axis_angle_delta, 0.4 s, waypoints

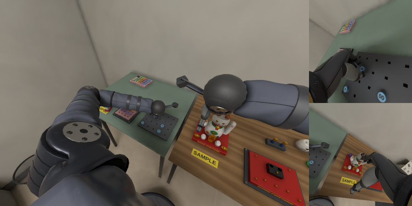R 433 85 270, 0 0 -100, 100 0 0, 96, tips 15 -12 123, 21 106 124, 4 106 125, -13 107 122, -28 104 102. L 466 374 28, 1 3 -100, -56 -83 -3, 6, tips 15 -31 125, 15 -61 127, 6 -43 74, -10 -40 66, -22 -40 59. Base. Camera 111 55 602, 53 49 -69, 67 -74 0

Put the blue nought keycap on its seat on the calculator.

right position: 0.0 0.0 0.0
left position: 0.0 0.0 0.6; gripper: 0.0; thumb: 0.1 -1.5 -0.5; index: 0.2 1.7 -0.6; middle: 0.0 0.0 -0.2; ring: 0.0 0.0 -0.2; little: 0.1 0.0 -0.2
base: 0.0 0.0 0.0
